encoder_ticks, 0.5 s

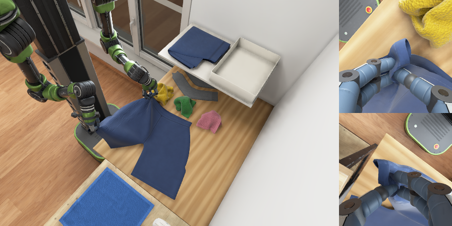R joints -20 -16 139 -36 -101 -129, 359 -185 227, 0 0 -100, -71 70 0, 0, tips 0 -5 145, 12 6 147, -12 8 147. L joints -16 -16 123 -34 -85 -122, 390 196 129, 0 0 -100, 71 71 0, 0, tips 0 5 143, 12 -9 146, -12 -8 147. Torso joints 723. Base. Camera 949 -368 1241, -30 42 -85, 76 64 5
1815,1870,3630,1634,897,578,0,0,-5,145,12,6,147,-12,8,147,1864,1861,3442,1656,1080,655,0,0,5,143,12,-9,146,-12,-8,147,723,0,0,2048

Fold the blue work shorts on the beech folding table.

1816,1877,3637,1632,886,569,0,0,24,125,12,-21,132,-12,-17,133,1863,1860,3449,1657,1075,651,0,0,-21,126,12,14,134,-12,17,133,723,0,0,2048
